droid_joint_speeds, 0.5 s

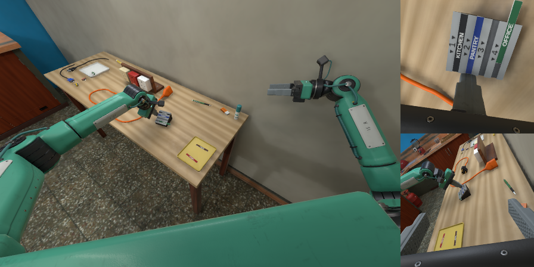R joints 12 54 8 106 -67 64 -27, 578 -370 275, 51 82 -25, 74 -57 -36, 110. L joints 67 28 -76 74 -119 63 -72, 766 134 43, 38 -19 -91, -79 45 -42, 0. Torso joints 635. Camera 130 -14 620, 62 -10 -78, -16 -99 0

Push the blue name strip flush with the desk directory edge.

[0.00, 0.00, 0.00, 0.00, 0.00, 0.00, 0.00, 0.00, -0.01, 0.09, 0.15, -0.04, 0.41, 0.02, -0.37, 0.56, 0.000]
